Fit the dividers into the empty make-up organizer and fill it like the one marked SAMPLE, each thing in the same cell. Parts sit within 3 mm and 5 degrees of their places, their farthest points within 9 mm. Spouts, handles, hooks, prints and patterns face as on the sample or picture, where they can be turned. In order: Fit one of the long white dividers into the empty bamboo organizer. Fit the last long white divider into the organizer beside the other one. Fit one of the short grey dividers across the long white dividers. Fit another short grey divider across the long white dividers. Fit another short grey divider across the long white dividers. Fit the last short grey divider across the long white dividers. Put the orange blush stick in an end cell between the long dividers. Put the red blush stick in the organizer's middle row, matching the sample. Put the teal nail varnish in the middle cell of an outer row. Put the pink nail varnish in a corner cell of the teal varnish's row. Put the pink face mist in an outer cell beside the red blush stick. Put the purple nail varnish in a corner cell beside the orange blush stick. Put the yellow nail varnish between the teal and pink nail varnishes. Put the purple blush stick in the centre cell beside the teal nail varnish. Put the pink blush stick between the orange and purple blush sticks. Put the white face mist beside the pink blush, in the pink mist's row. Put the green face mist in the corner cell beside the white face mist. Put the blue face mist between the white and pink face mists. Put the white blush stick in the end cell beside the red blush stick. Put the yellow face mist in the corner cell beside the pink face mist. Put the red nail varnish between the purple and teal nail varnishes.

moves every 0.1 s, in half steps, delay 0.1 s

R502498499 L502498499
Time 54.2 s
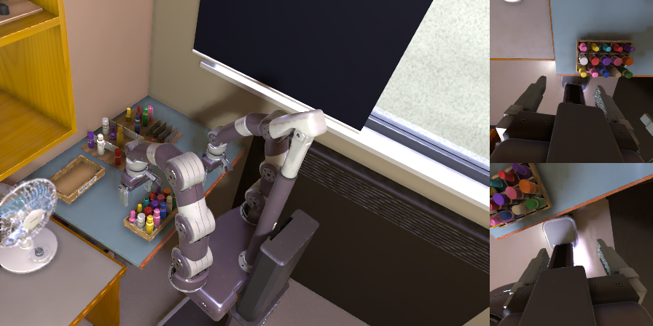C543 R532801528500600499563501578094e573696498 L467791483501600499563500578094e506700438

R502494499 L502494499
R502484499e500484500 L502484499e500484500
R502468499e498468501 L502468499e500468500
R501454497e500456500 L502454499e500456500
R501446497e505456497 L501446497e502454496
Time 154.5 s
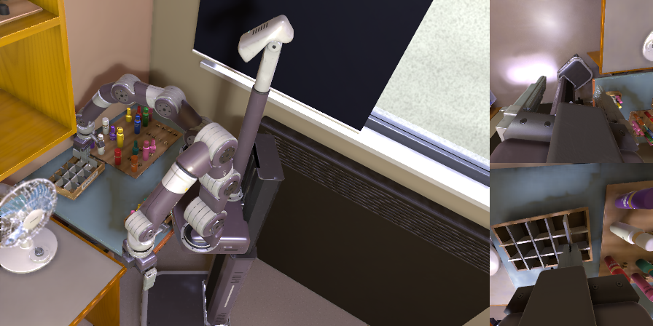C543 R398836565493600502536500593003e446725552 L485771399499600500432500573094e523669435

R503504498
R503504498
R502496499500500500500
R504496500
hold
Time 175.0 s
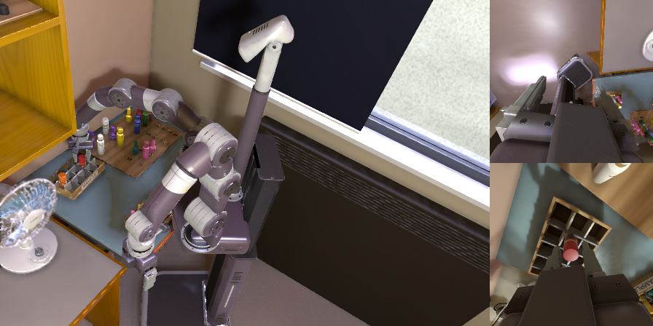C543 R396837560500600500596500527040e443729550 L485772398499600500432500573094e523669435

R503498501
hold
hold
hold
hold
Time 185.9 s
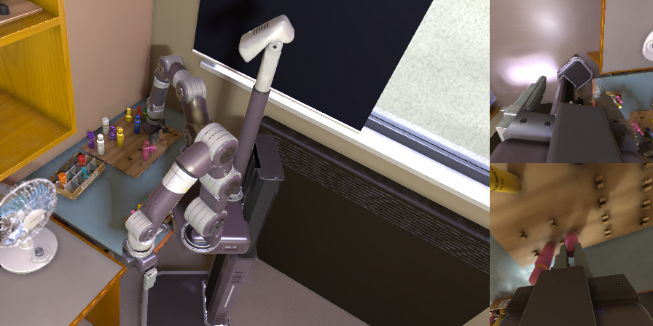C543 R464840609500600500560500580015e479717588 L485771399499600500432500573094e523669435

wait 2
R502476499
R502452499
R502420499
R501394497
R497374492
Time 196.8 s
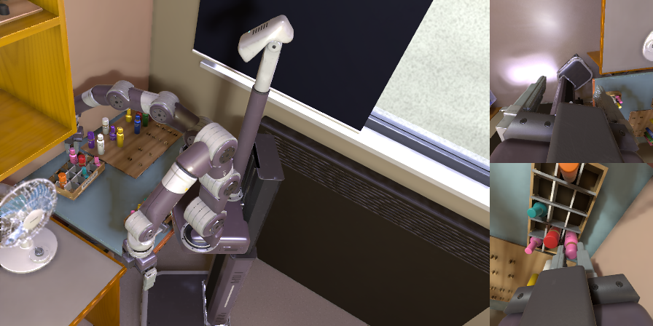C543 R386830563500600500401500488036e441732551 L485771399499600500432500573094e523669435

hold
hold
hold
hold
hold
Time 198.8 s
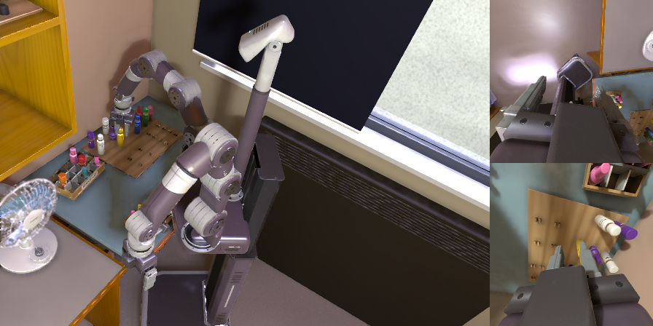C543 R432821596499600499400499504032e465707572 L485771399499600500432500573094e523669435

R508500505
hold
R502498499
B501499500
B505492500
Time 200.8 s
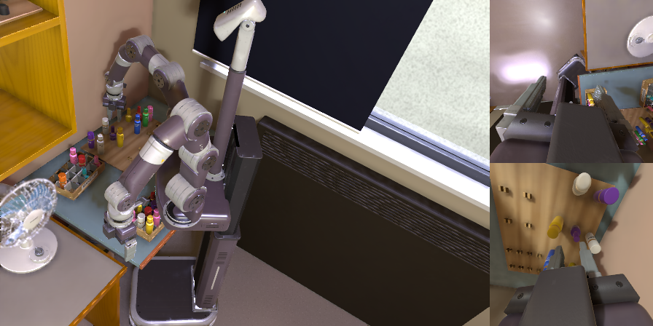C543 R417822619500600500400500505032e449707594 L467771420500600500432500573094e506669455

hold
R493508504
R486520509500500500497
R485534510
R486544509
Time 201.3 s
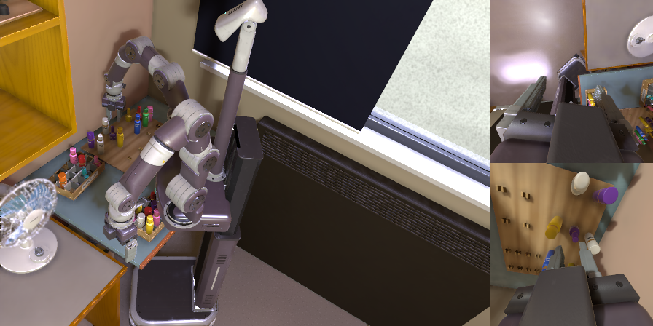C543 R416824619500600500400500505031e448709595 L468771419499600500432500573094e506669455

R493540504
R498528501
R502514499
hold
hold
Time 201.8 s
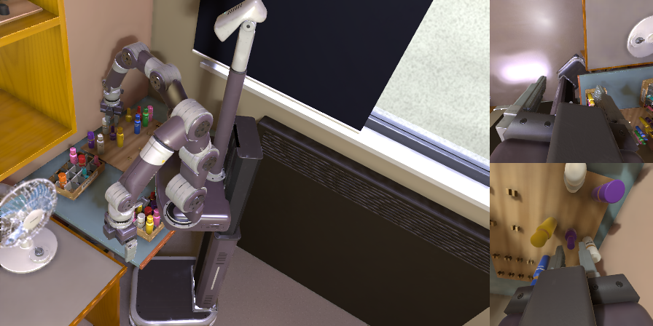C543 R414833621500600500400500505029e445717597 L468771419499600500432500573094e506669455

hold
R502512499
R502526499
R502532499
R502528499
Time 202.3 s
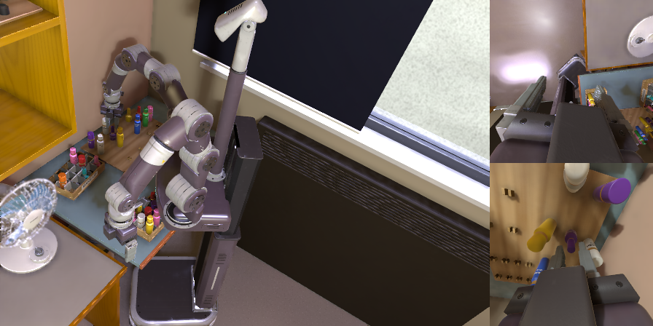C543 R414837620500600500400500505029e444719598 L468771419499600500432500573094e506669455

R502516499
R502504499
hold
R502498499500500500480
hold
hold
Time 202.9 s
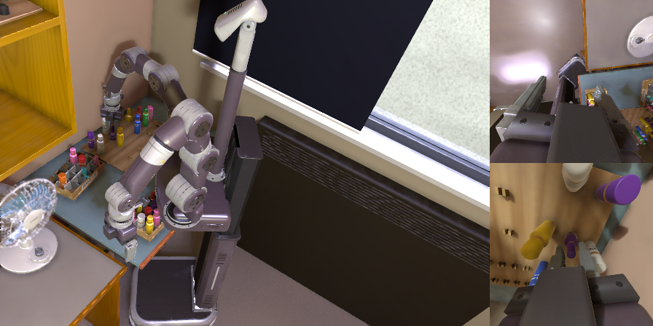C543 R414840621500600500400500505028e443723598 L468771419499600500432500573094e506669455

hold
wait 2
R501476497
R501452497
R502418499
R504392495
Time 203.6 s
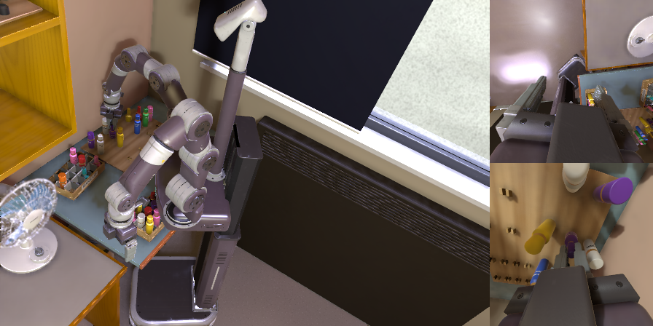C543 R414836620500600500400500505015e444719597 L468771419499600500432500573094e506669455

R502376485500494500500
R496376464499486498500
R486404429499470498500
R477438396499454498500
R473476375499446498500
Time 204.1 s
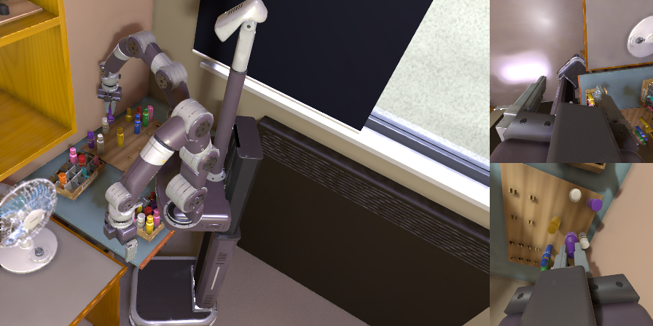C543 R413807613499600501400499494015e451697587 L468771419499600500432500573094e506669455

R470500367497444499500
R471512364497442499500
R471514364498440501500
R472514366498442501500
R472512366498442501500
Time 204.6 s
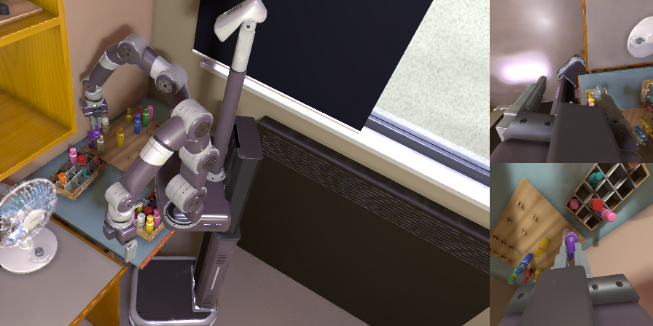C543 R406806583500600501413501450015e447694568 L468772419499600500432500573094e506669455

R473514363497442499500
R473514363497442499500
R473520368497442499500
R473526375498444501500
R479544395498454501500
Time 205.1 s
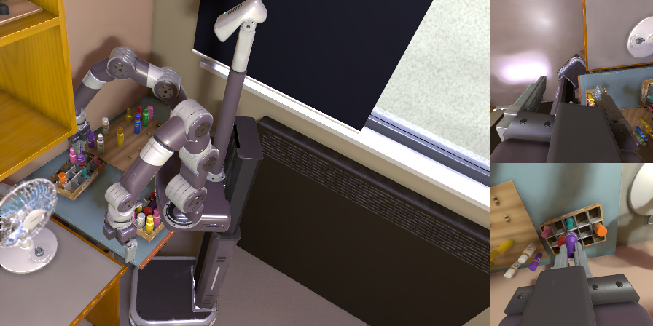C543 R398811545501600501455501411015e441698549 L468772419499600500432500573094e506669455

R485560420497466502500
R492560453497480502500
R497548481498490501500
R502526496
hold
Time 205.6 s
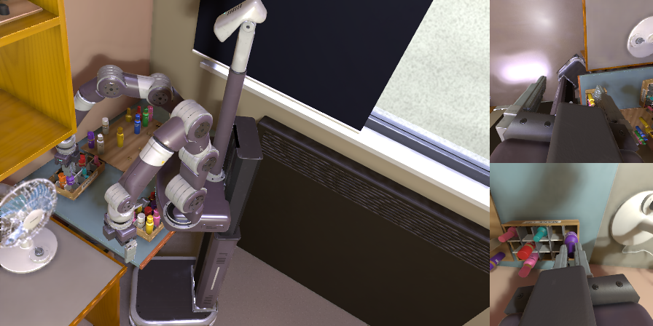C543 R394824527500600500480500402015e434710538 L468772419499600500432500573094e506669455

hold
hold
hold
hold
R501500502
R499500503
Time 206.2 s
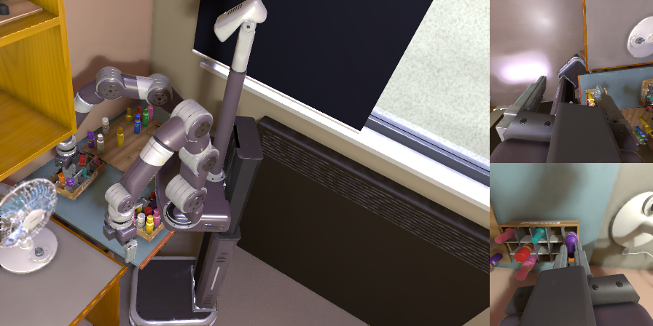C543 R395825527500600500480500402015e434711538 L468772419499600500432500573094e506669455

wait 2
R503498501
hold
R503506501
R506518501
R508534502
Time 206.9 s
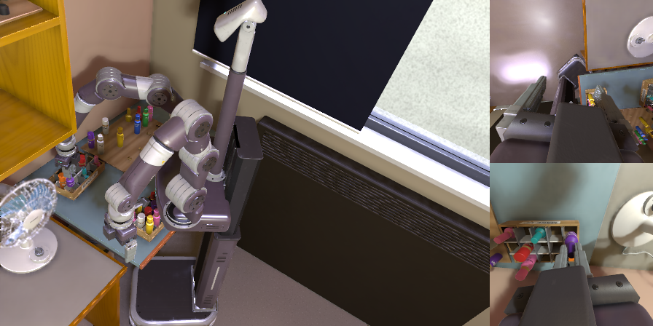C543 R394826527500600500480500402015e434711538 L468772419499600500432499573094e506669455

R506546501
R502546499
R503540501
R501526502
R503514501
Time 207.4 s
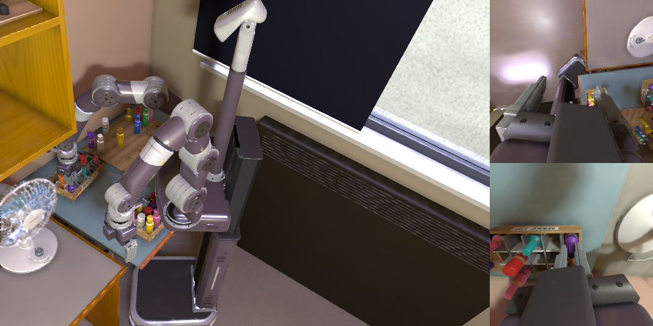C543 R395837527500600500480500402015e431720537 L468772419499600500432500573094e506669455

R503504501498500501513
hold
hold
hold
hold
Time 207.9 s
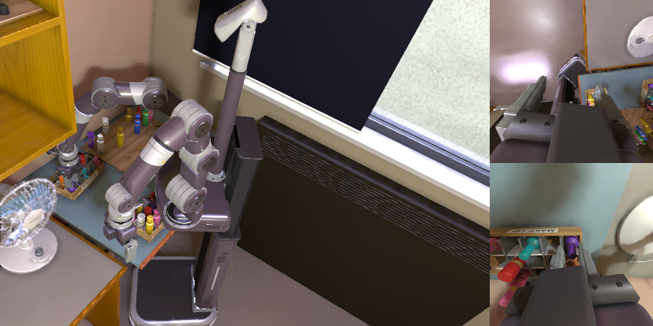C543 R395839527500600500480500402028e430721537 L468772419499600500432499573094e506669455

hold
hold
R501478502
R503454508500502500500
R508428531500510500500
R516418559502518499500
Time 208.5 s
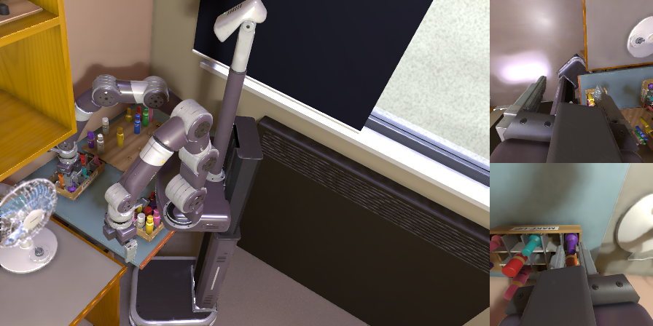C543 R395835528500600500480499402028e431718537 L468772419499600500432500573094e506669455

R523438592502528499500
R530466618500536500500
R532488633500540500500
R533498635501540497500
R533502635502540499500
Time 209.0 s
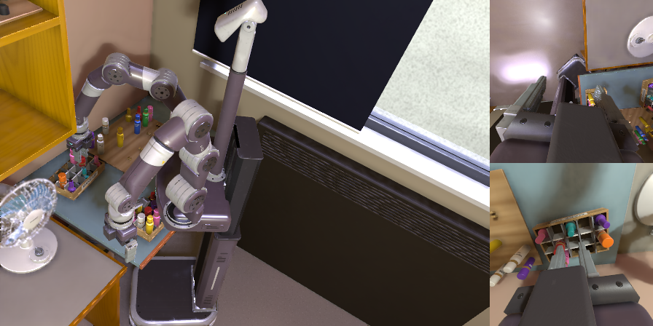C543 R400822548499600499458499409028e437704553 L468772419499600500432499573094e506669455

R534504637502540499500
R534504637502540499500
R533504635502540499500
R534502637502542499500
R534502637502542499500
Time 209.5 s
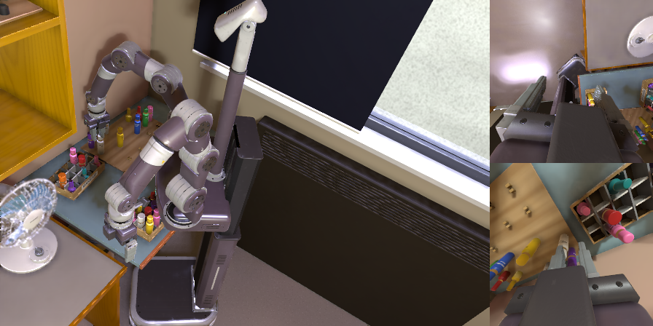C543 R408823587500600499426499433028e441705576 L468772419499600500432499573094e506669455

R534504637504542500500
R534504637504540500500
R533502635502540499500
R533502635502542499500
R535504634503542501500
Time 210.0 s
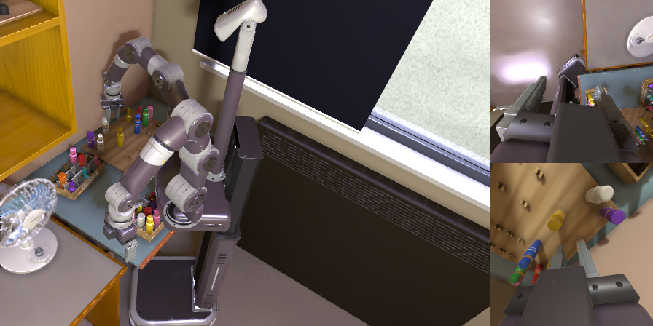C543 R416824622500600499407499464028e448710597 L468771419499600500432499573094e506669455

R534506632503540501500
R532516622502536499500
R529528605503532498503
R518536569504522500500
R510536534503512501500
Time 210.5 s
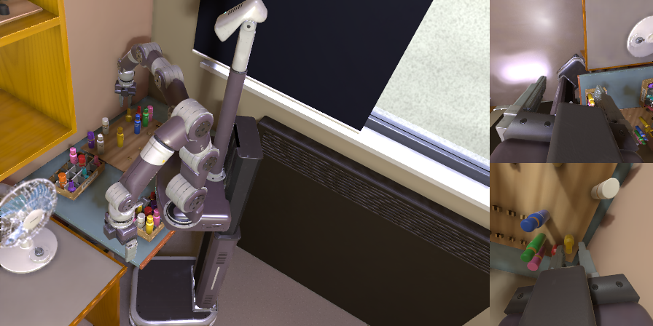C543 R423828655500600499400500498030e455724613 L468771419499600500432499573094e506669455

R505524511
hold
hold
hold
hold
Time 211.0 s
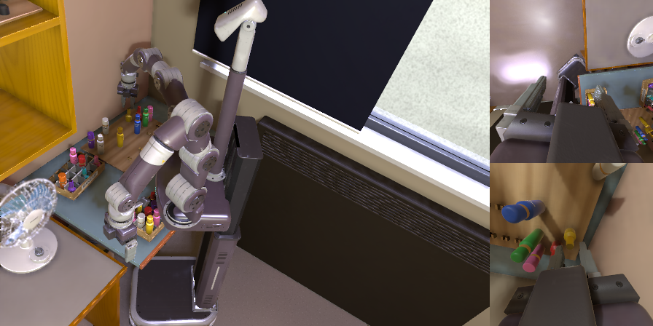C543 R424833659500600500400500503031e455731616 L468771419499600500432500573094e506669455

hold
hold
hold
R500496496
hold
hold
